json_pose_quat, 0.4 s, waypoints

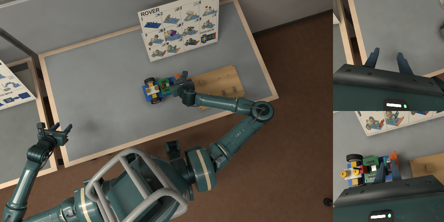R 472 -266 913, 64 2 -77, 3 -100 0, 16. L 401 331 972, 56 -25 -79, -41 -91 -1, 50. Base. Camera 156 -105 2008, 16 -5 -99, -29 -96 0
{"right": {"position": [0.472, -0.266, 0.913], "rotation": [0.005, -0.941, -0.012, -0.338], "gripper": 0.016}, "left": {"position": [0.401, 0.331, 0.972], "rotation": [0.066, 0.924, -0.199, 0.319], "gripper": 0.050}, "base": [0.000, 0.000, 0.000]}

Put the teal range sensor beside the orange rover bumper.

{"right": {"position": [0.476, -0.254, 0.894], "rotation": [0.006, -0.941, -0.012, -0.339], "gripper": 0.000}, "left": {"position": [0.401, 0.331, 0.973]}}
